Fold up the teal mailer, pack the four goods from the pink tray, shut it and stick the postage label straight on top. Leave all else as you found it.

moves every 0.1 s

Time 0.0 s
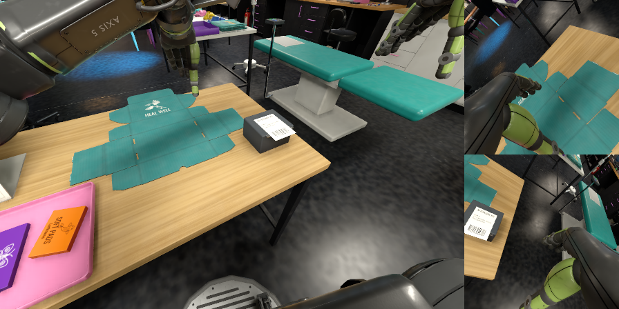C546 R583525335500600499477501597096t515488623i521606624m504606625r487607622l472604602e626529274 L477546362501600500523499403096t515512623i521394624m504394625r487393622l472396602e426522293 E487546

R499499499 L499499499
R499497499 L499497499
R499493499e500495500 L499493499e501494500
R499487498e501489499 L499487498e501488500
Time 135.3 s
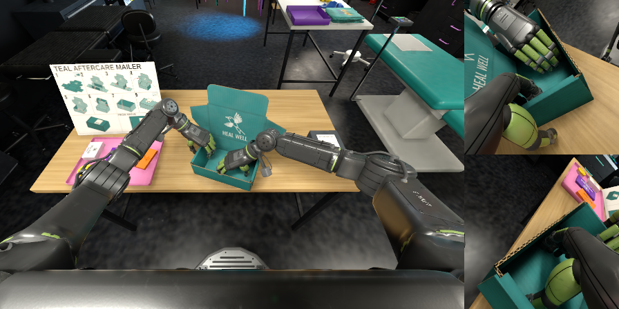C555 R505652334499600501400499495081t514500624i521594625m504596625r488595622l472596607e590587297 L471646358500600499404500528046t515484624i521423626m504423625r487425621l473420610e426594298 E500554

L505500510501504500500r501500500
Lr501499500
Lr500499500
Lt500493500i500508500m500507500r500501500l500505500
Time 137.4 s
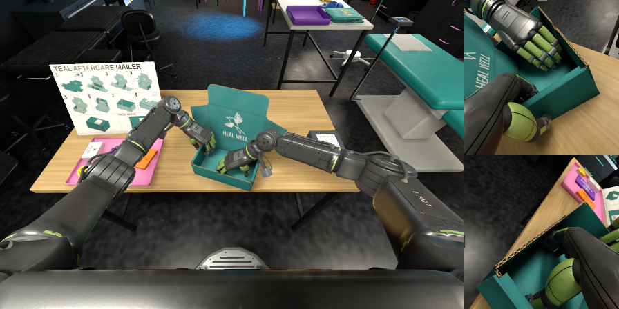C555 R505652334499600501400499495081t515499624i521594625m504596625r488595622l472596607e590587297 L471646360500600500405500530008t516461622i521439625m504437624r488435621l473434609e429591301 E500554

L499499500t503475488i499514495m500507498r500504499l500501500
Lt505468481i499519492m500509496r500505499l500502500
L499498500t505471483r500504499
Lt505470482i500522491m501511496r500504499l500502500
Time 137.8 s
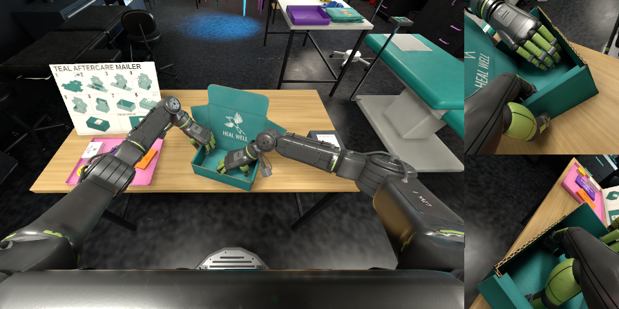C555 R505652334499600501400499495081t515499624i521594625m504596625r488595622l472596607e590587297 L471646360500600500405500530004t516457621i520439625m504438624r487437621l473436609e429591301 E500554

L499498500
L498498500t504470482m501512496r501504499l500502500
Lt503468481i493522491
L497498499
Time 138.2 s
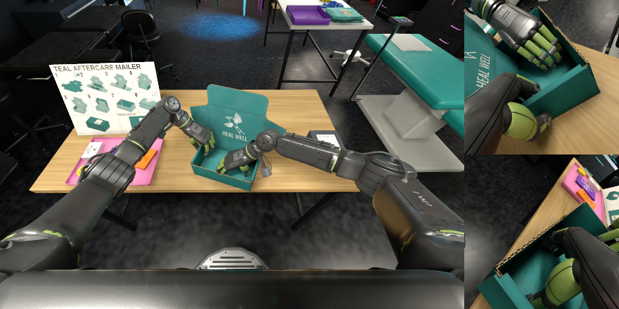C555 R505652334499600501400499495081t514500624i521594625m504596625r488595622l472596607e590587297 L471646360500600500405500530003t518458621i526440625m505439624r488438621l473437609e429591301 E500554

hold
Li497523490r500504499l501502500
hold
hold
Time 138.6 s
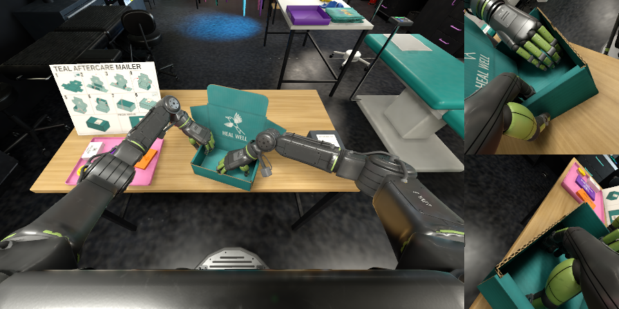C555 R505652335499600501400499495081t514500624i521594625m504596625r488595622l472596607e590587297 L471646360500600500405501531003t516458621i516440625m505439625r488438621l473437609e429591301 E500554

R503498501
R505488505
R504480508500505500500
R503477507500512500500t501499500i500501500 Lr500504499l500502499
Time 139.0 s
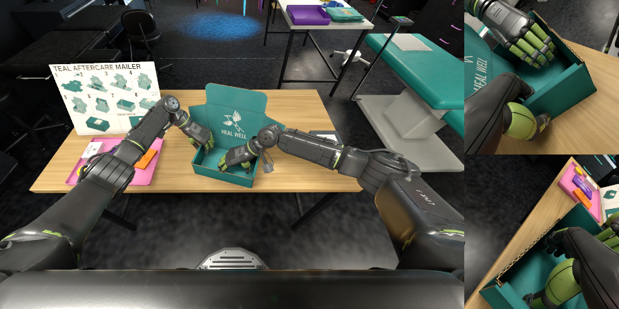C555 R507648336499600500400499497079t515500624i521594625m504594625r488595622l472596607e591585297 L470646360500600500405500530003t516458621i516440625m505439625r488439621l473439609e429591300 E500554

R502479505500516500500
R501481505500517500500t500499500
R501482505500518500500
R501481504500518500500t500502500i500499500m500499500r500499500
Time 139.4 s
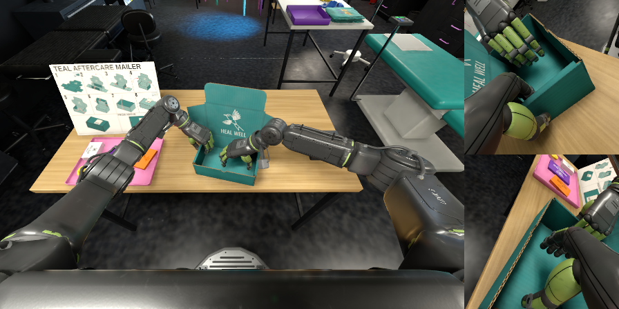C555 R507640339500600500403500522081t515499624i521595625m504594625r488595622l472596607e595582297 L470646360500600500405500530003t516458621i516440625m505440624r487440621l473440608e429591300 E500554

R499472501500514500500t500512500i500488500m500488500r500489500l500490502e505487504 Li503524489m500511495
R495459497500508500500t500512500r500488500
R498463495500501500500t500512500i500489500m500488500r500489500l500489501 L502499495500497500500
R507481495500494500500t500511500i500489500m500488500r500488500l500486500 L505499488500492500500t500468480i496522491
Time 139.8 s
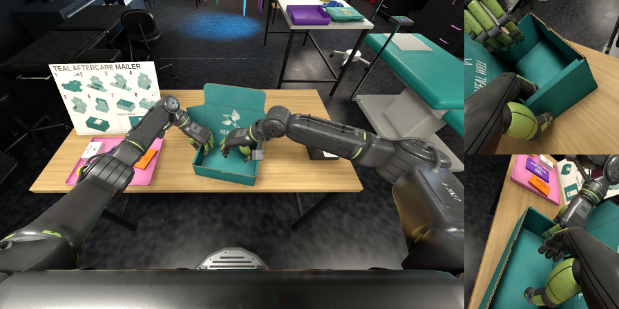C555 R506626339500600500406499535056t515511624i521583626m504582625r488583622l472585609e597576299 L471646360500600500404500528003t521458622i525440625m504441624r488441621l473440608e428592300 E500554

R513494496500490499500t500510500i500488500m500488500r500488500l500487500 L507499483500489500500
R514497497500488500500t500509500i500488500m500488500r500488500l500488500 L508499482500488500500
R515498498500488500500t500509500i500494500m500495500r500494500l500494500 L509499482500488500500
R515499498500489500500t500501500r500495500 L509499483500489500500t498467479i494521490
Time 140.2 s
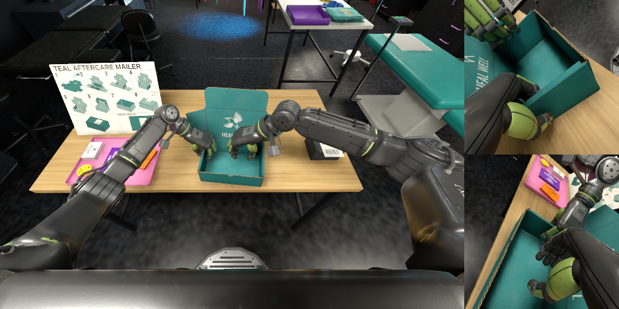C555 R512624338500600500402500519030t515523625i521569626m504568625r488569622l472569609e601574297 L474646353500600500401500512003t520459622i526441626m504441624r488440621l473440608e421599291 E500554

R514498497500489500500t501511497i500492498m501496499 L509499483500489500500
R514498497499489500500t500504500i500497500m500498500 L509499483500489500500
R511498498500491500500t501512497i500494498m500497499 L507499487499493500500
R505498499500496500500t499497501i500502500m500501500 L503499494499497500500
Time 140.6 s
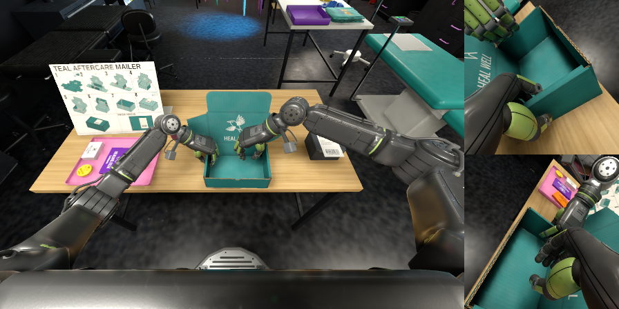C555 R518624337499600500400499504019t516531623i521564625m504565625r488566622l472569609e603573296 L478646347500600500400500497003t519460622i530443625m504441624r487440621l473439609e418603285 E500554

Rt499497501i500502501m500500501
Lm500509496l502501500
hold
Li490521490r501503499l502501500
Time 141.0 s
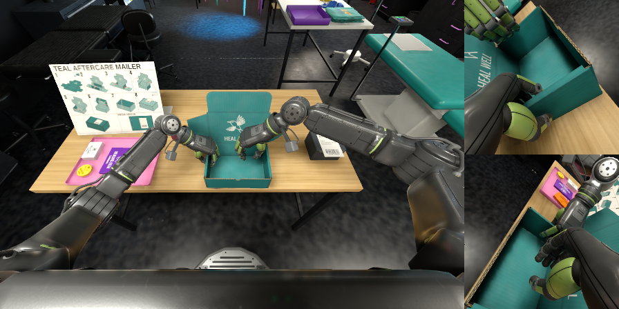C555 R518623337500600500400500503023t515528624i521566626m504566626r488566622l472569609e603573296 L478646346500600500400500496003t519460622i529443625m504441624r487440621l474439609e418603285 E500554

hold
L499499499
Li499522490m501510495l498500500
hold
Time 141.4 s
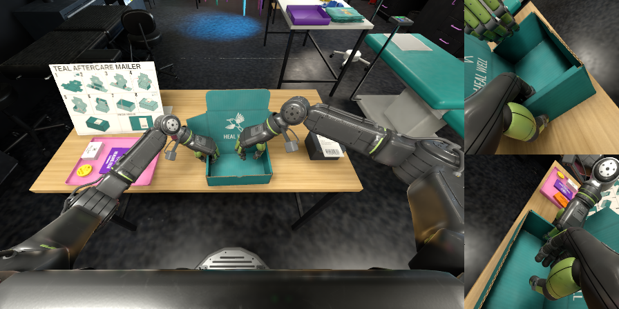C555 R518623337500600500400500503023t515528624i521566626m504566626r488566622l472569609e603573296 L478646346500600500400500497003t512458621i515441625m503440624r488440621l474439609e418603285 E500554

Lt506467480i503521491
hold
R497500498501500501500 Lt505471484i500520492r500502500l500501500
R488501496503499506500 L500502498t501477489i493517493m501507497r500501500l500501500
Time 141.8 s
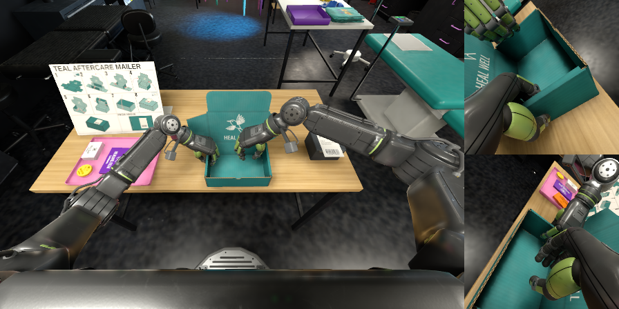C555 R518624337499600501400499503023t515528624i521566626m504566626r488566622l472569609e603574296 L478646346500600500400500497003t515459621i525441625m504440624r488439621l473439609e418603285 E500554

R478502493506498511500 L500505498t500482492i495513495m501505498r500501500l500501500
R473502492507498514500 Lt502486494i499510496m501504498
R472502493507498515500 L500504499t502488496i499508497m500503499
R472503494508497515500e495517494 Lt502490497r499500500
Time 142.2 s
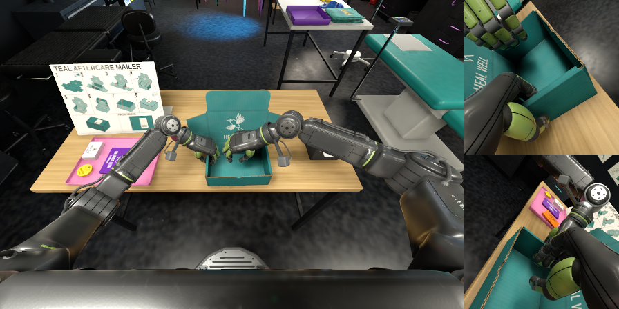C555 R505625335478597511403478499023t515528624i521566626m504566626r488566622l472569609e602580294 L478646347500600500400500497005t513460622i520441625m504440624r488439622l473439609e418604285 E500554

R472503494508497514500 Lt503491497i500506498m500503499
R473503494507498514500 Lt503492497
R473503493507498515500 Lm500502499r500502499
R472503493507498515500 Lt503492497
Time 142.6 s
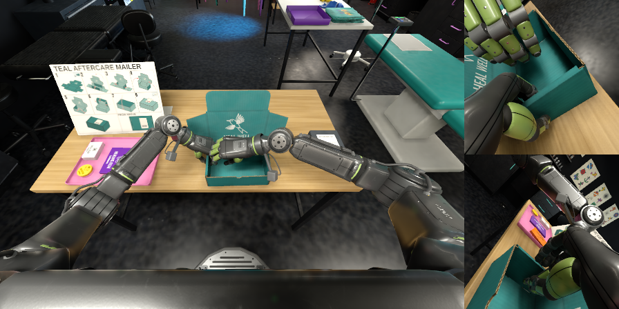C555 R494626333459590519409460493023t515528624i521566626m504566626r488566622l472569609e599589290 L478646347500600500400500497005t514461622i521441625m504440624r487439621l473439609e418604285 E500554

R475503494507498513500 Li499505499
R485501496504499508500
R495500498
Lt503493498r500501500
Lm500501500
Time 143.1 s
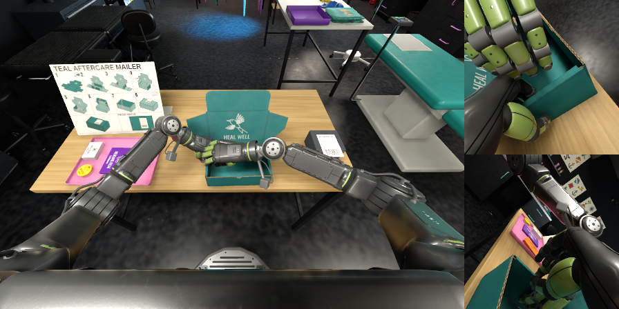C555 R486627332448582523414450489023t515528624i521566626m504566626r488566622l472569609e595596288 L478647347500600500400500497005t515461622i520441625m504440624r487440621l473440609e418604285 E500554

R500502499
R499511497500501500500
R499519496500503500500
R499518496
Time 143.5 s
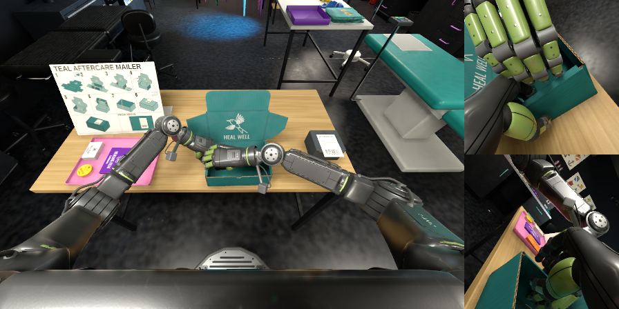C555 R486632331449582524414450491023t515528624i521566626m504566626r488566622l473569609e595598286 L478647347500600500400500497006t515461622i520441625m504440624r487440621l473440609e418604285 E500554

R500512499 Lt503492497m500502499
R500506499
Ri501498499
Rm500500499
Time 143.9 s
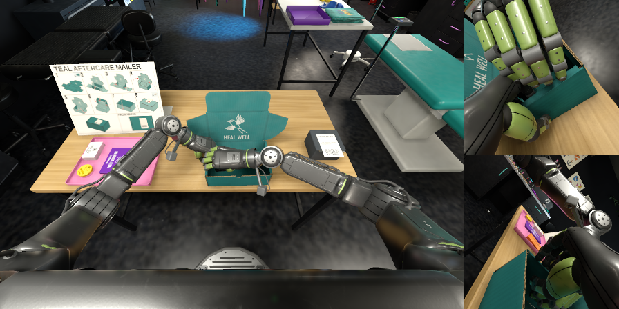C555 R486633331448582525415449491024t515528624i521568626m504566626r488566622l473569609e594599285 L478647347500600500400500497005t515461622i520441625m504440624r487440621l473440609e418604285 E500554

R500504499i501497499l499499501
hold
R501504499i500496500 Lt502494498i500504499m500502500
R501506499 Lt500498500i500501500m500501500r500501500
R500507499 Lt500501500i500499500m500499500r500499500l500499500
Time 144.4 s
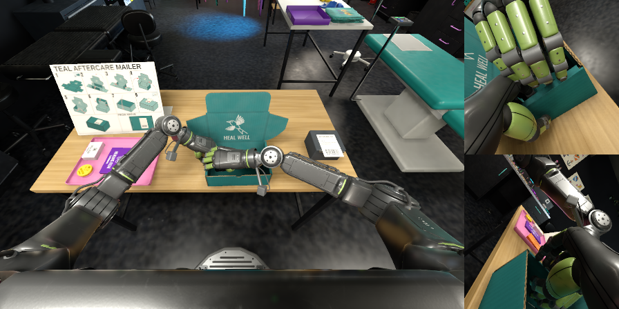C555 R486634332448582525415449491024t515528624i521568626m504566625r488566622l473569610e594600285 L478647347500600500400500497006t515461622i520440626m504440624r487440621l473440609e418604285 E500554

R500507499i500495499 Lt500503500i500497500m500496500r500496500l500496500
Ri500494499l499499499 Lt500505500i500493500m500494500r500494500l500493500
Rm500499501 Lt500513501i500488499m500490500r500490500l500490500
Ri500493499 L500499499501500500500t500512502i501491500m500494501l500491500
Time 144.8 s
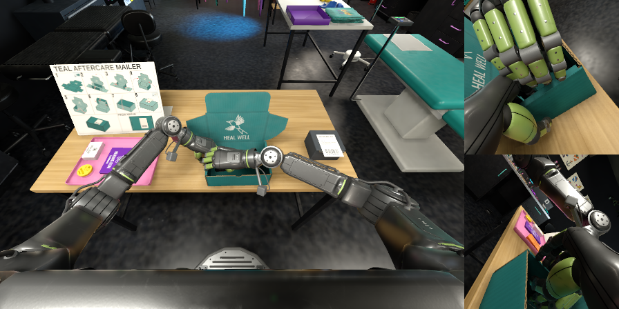C555 R485634332448582525415448491024t515528624i521568626m504566625r488566622l473568609e594600285 L478647347500600499400500497016t515465623i520435626m504435624r487435621l473434609e418604285 E500554

Li501496500m500496501
Ri500493499l498500500 Lt500504501
Rm501500500
Ri500493499
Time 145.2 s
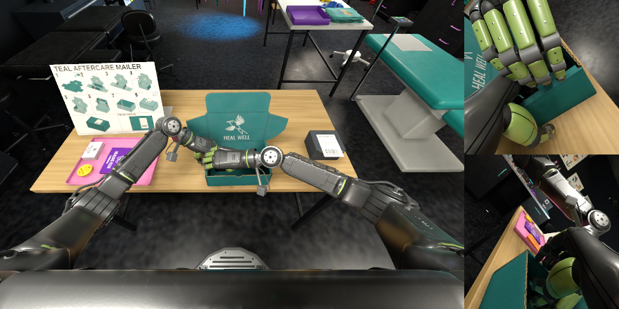C555 R485634332448581525415448491024t515528624i521567626m504566626r488566622l473568609e594600285 L478647347500600500400500496033t515477624i521428625m504429625r487428621l473427609e418604285 E500554

R502503499t500493500i501500499m501507500r500507500l498507501 L499494499t500503500i500498500m500498500r500498500l500497500
R504485498499502497500t500488500i501506499m500513500r500511500l497510501e509484509 L499475500501499500500
R508468496497505497500t500490500i501507499m500511500l497510500e517474512 L497455500501497500500t500507500i500494500m500494500r500494500l500494500
R518469492495509497500i500508500m499505500l498510499 L492448494500493500500t500517500i500484500m500483500r501484500l500484499
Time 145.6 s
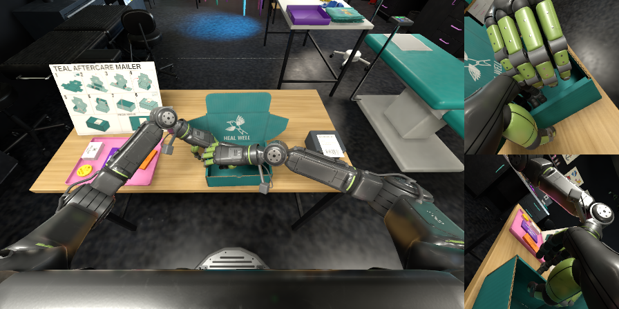C555 R488626330451584525413451497043t515518624i522573625m504578626r488577622l471579609e598594286 L477635346500600500400500493043t515482625i521424626m504424625r487423622l473421609e416601285 E500554

R527484488492513496500l500507499 L486453487500489500500t500519500i500482500m500482500r501483500l500483498
R529490486491515496500m500499500l501502500 L480467480500485500500m500487500r500487500
R529492487491516496500l502497500 L476481476500483500500
R529493488491516496500 L475488476499482499500
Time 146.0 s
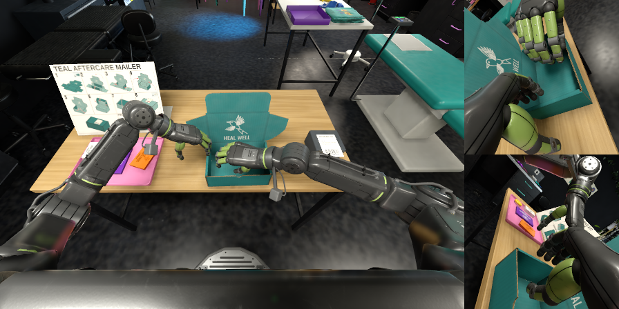C555 R501622325462590523412457522046t515516624i522577625m504577626r488577622l472581609e608591280 L468622338500600501404500471076t515499624i521408626m504408626r487407622l473406607e405599279 E500554

R529493489491516496500l501497500 L476490480499481499500
R530493489491516496500 L478492488499481500500l500501501
R533493489491515496500t500493500i499508501m500507500r500508500l500507500 L481495495500482500500
R541494491492514496500t500485500i499516501m500515500r500516500l500514499 L483498503500482500500l499500500
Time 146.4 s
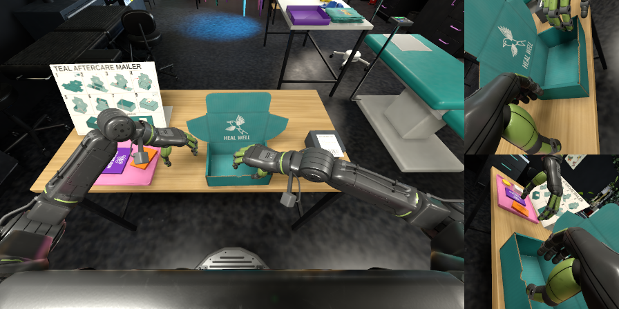C555 R516619320472594519418467547054t515513624i521582626m504581626r488582622l473585609e616590270 L459620334500600500416500445077t515499624i521408626m504408626r487407622l473407608e396599269 E500554

R547496493493513496500i500513500 L485499509500481500500l500499500
R551498496495511497500 L486500511500481500500
R552499498496508497500 L486500512500481500500
R552499499496507497500 L486500512500482500500
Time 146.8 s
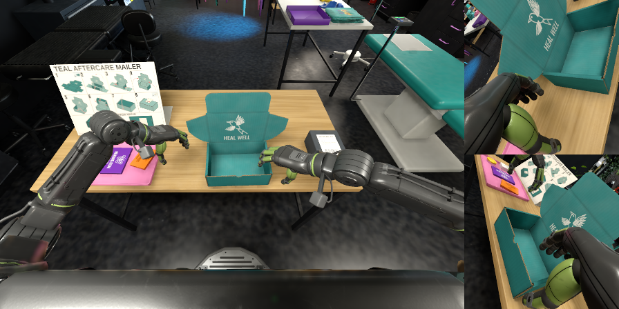C555 R535619319479596516424474560075t515502624i521592625m504592626r488593622l473593608e628577258 L453620339500600500433500426077t515499624i521408626m504408626r487407622l472406607e394599266 E500554

R552500500496507497500 L485500513500482501500
R552500500497508497500 L485500512500481501500
R552500500497508497500 L487500511500483500500
R551500499497507497500 L493500506500490500500
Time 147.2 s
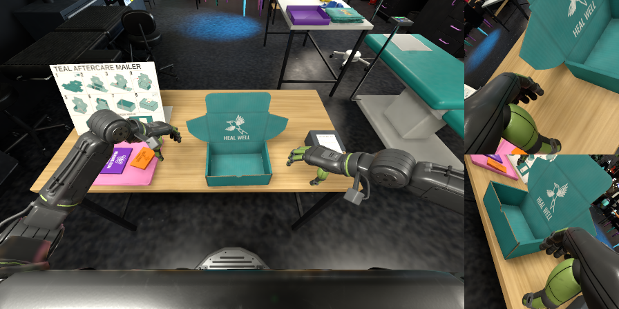C555 R561619319485598512432481571076t515501624i521592625m504592626r488593622l473593608e635559246 L446620345500600500457500410077t515499624i521408626m504408626r487407622l472406607e395600266 E500554

R552500500497507497500
R552499500496507497500 L499499499
R551499499496508497500
R551500499497508497500
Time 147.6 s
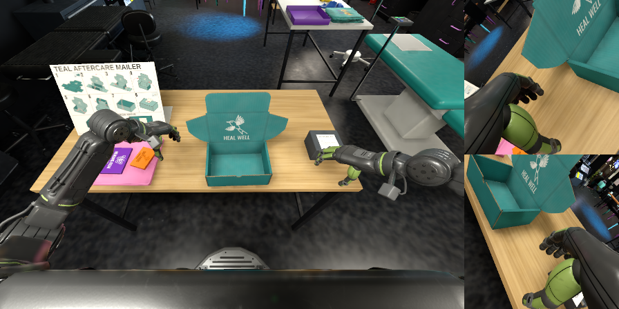C555 R583620319490599509440487579076t515501624i521592625m504592626r488593622l473593608e637545238 L446620345500600500458500409077t515499624i521408626m504408626r487407622l472406607e395600267 E500554

R551500499497507497500
R552499499496507497500
R552499500496508497500
R551499499497508497500
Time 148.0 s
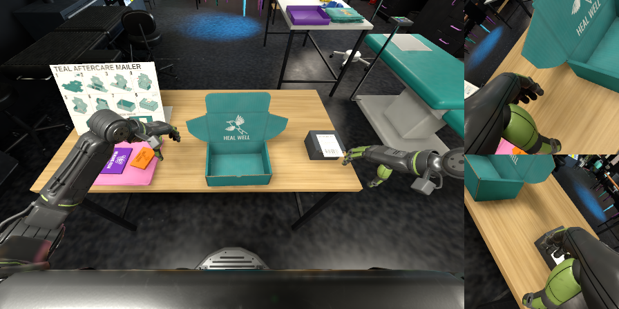C555 R606620320495600504449494586076t515501624i521592625m504592626r488593622l473593608e636538234 L446620345500600500458500409077t515499624i521408626m504408626r487407622l472406607e395600267 E500554

R552499499497507497500
R551499499497507497500
R546500500497507497500
R527499500
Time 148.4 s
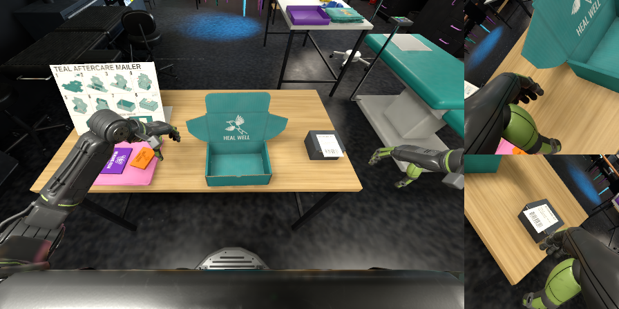C554 R627620320499600501458499591076t515501624i521592625m504592626r488593622l473593608e636537232 L446620345500600500458500409077t515499624i521408626m504408626r487407622l472406607e395600267 E500554

R508499499499502499500
hold
R498498498500500499500
hold
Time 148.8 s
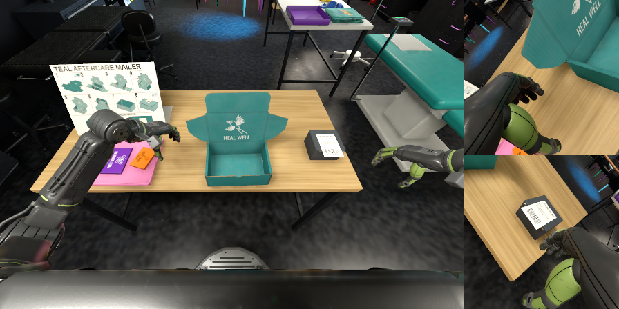C555 R628620319500600500458500591076t515501624i521592625m504592626r488593622l473593608e636537232 L446620345500600500458500409077t515499624i521408626m504408626r487407622l472406607e395600267 E500554

hold
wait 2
B500501500
R498498499 B501509500
B503523501
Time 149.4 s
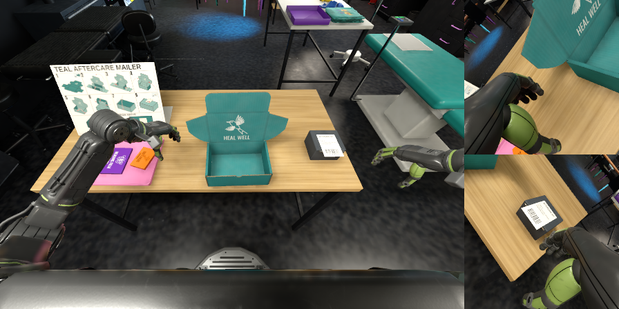C554 R627620319500600500458500591076t515501624i521592625m504592626r488593622l473593608e634537232 L446620345499600500458500409077t515499624i521408626m504408626r487407622l472406607e394600267 E500554

B505537501
B506548501
B507555501
B507557501
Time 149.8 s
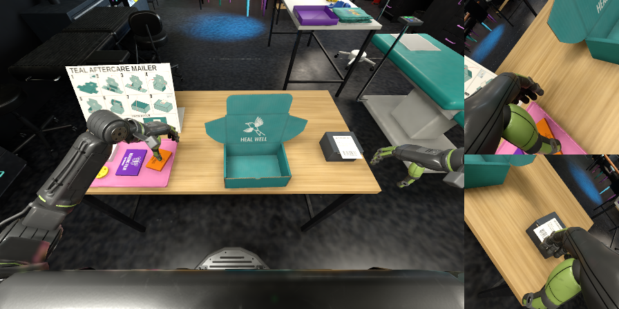C554 R627620319500600500458500591076t515501624i521592625m504592626r488593622l473593608e635537232 L445620345500600500458500409077t515499624i521408626m504408626r487407622l472406607e394600266 E500554

B507554501
B506547501
B504536501
B502522501
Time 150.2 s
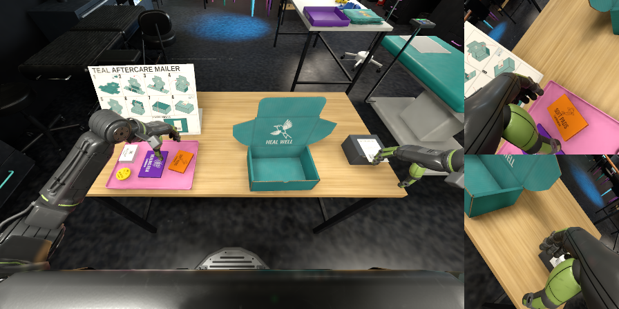C555 R628619319501600500458500591076t515501624i521592625m504592626r488593622l473593608e637537232 L447621345500600500458500409077t515499624i521408626m504408626r487407622l472406607e397600266 E500554

hold
hold
hold
hold
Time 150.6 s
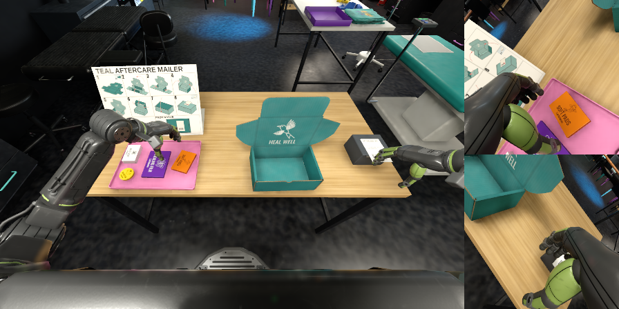C554 R628620319500600500458500591076t515501624i521592625m504592626r488593622l473593608e635537232 L446620345500600500457500410077t515499624i521408626m504408626r487407622l472406607e395600267 E500554

hold
hold
hold
hold
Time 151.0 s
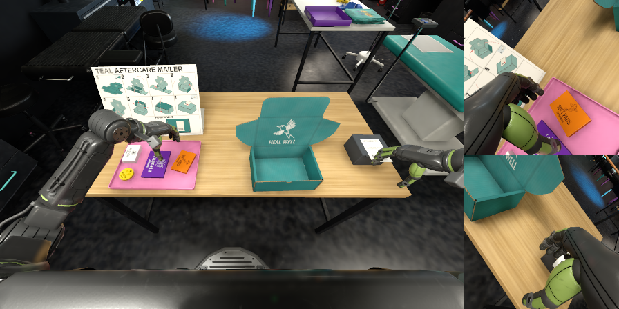C555 R628620319500600500458500591076t515501624i521592625m504592626r488593622l473593608e636537232 L446620345500600500458500409077t515499624i521408626m504408626r487407622l472406607e396600266 E500554

hold
hold
L494502500500507500500t500508500i500491500m500491500r500491500l500493497
L488506500500514500500t500515498i500486498m500484499r500487499l499488494
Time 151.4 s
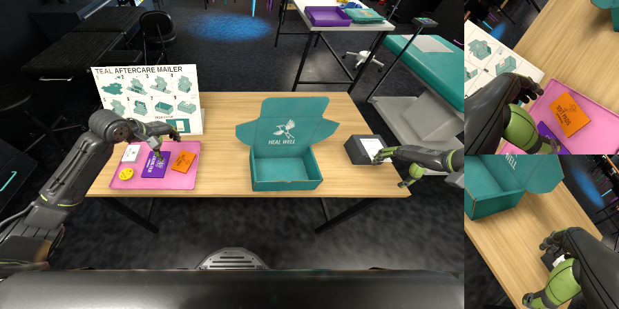C555 R628620319500600500458500591076t515501624i521592625m504592626r488593622l473593608e635537232 L445621345500600500454500411082t515502625i521404626m504405626r487405622l472404607e394600266 E500554

L484507501500517500500i500488498r500489499
L485506501500517500500r500493499l500495497
L486506501501517499500
L487506501501517499500
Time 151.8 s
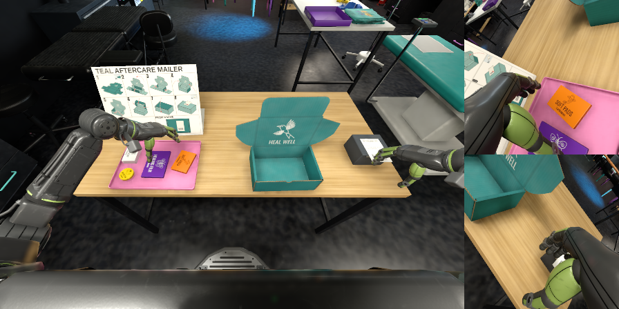C555 R628620319500600500458500591076t515501624i521592625m504592626r488593622l473593608e636537232 L440624346500600500433500426096t515514622i521392623m504392625r487392621l472394601e391596265 E500554

L487506500500517500500
L486506501500517500500
L486507501500517500500
L486507501500517500500
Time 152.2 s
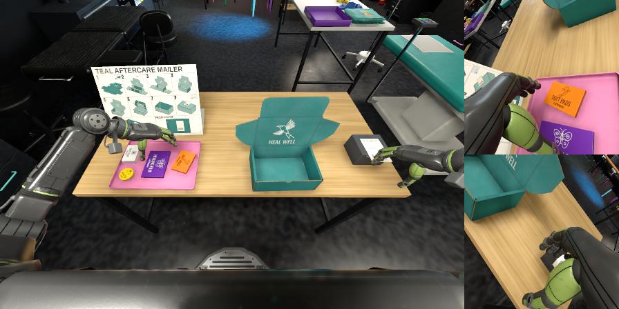C555 R628620319500600500458500591076t515501624i521592625m504592626r488593622l473593608e636537232 L434627347500600500416500445096t515514622i521392623m504392625r487392621l472394601e390594267 E500554

L486507501500517500500
L487506501501517500500
L487506501501517500500
L487507501500517501500
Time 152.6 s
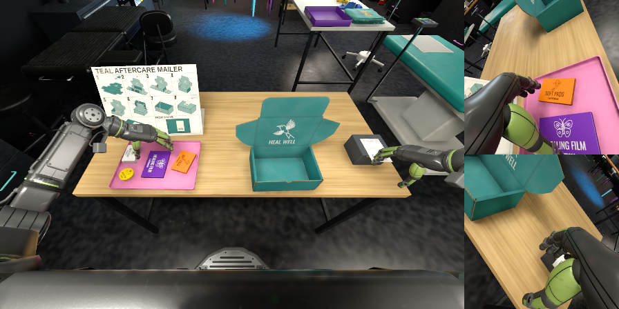C555 R628620319500600500458500591076t515501624i521592625m504592626r488593622l473593608e636537232 L428630347501600500405501469096t515514622i521392623m504392625r487392621l472394601e391593271 E500554

L486507501500517501500
L486506501500517500500
L486506501500517500500
L488506501500516500500
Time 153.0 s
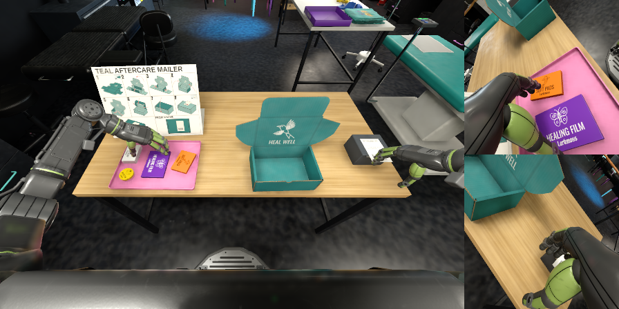C555 R628620319500600500458500591076t515501624i521592625m504592626r488593622l473593608e636537232 L423633348500600500400500494096t515514622i521392623m504392625r487392621l472394601e394591277 E500554

L492503501500510501500
L497501500
hold
L499499498
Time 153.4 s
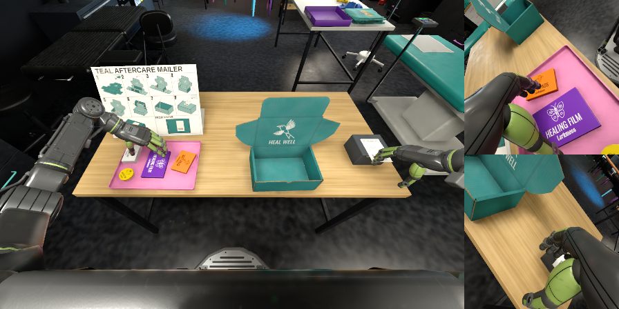C555 R628620319500600500458500591076t515501624i521592625m504592626r488593622l473593608e636537232 L421634349500600500400500503096t515514622i521392623m504392625r487392621l472394601e395590280 E500554

L499502499
L501519503
L503536505500499500500
L503534504
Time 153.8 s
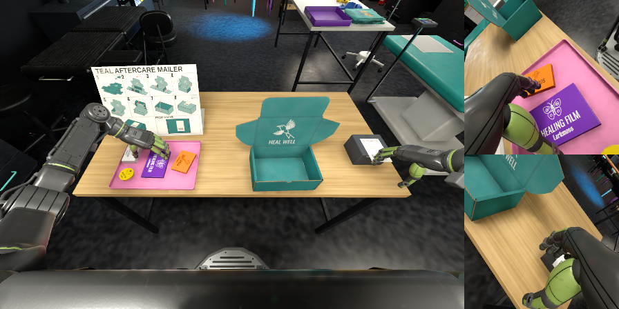C555 R628620319500600500458500591076t515501624i521592625m504592626r488593622l473593608e636537232 L422643350500600499400500502096t515514622i521392623m504392625r487392621l472394601e398592281 E500554

L501523502
L500516500
L499514499
L499508499
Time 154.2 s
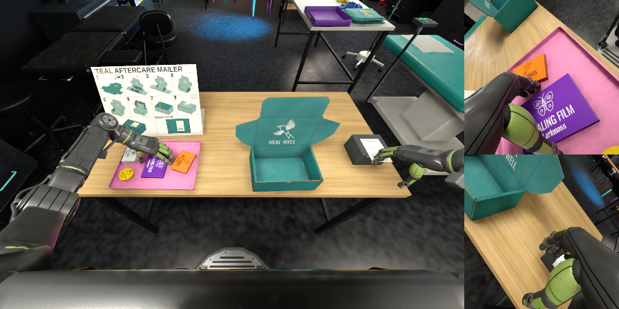C555 R628620319500600500458500591076t515501624i521592625m504592626r488593622l473593608e636537232 L422651350500600499400500502096t515514622i521392623m504392625r487392621l472394601e401594282 E500554

hold
hold
Lt500493502i500506502m500506501r500505501l500505503
Lt500487502i500512502m500512501r500511501l500510505
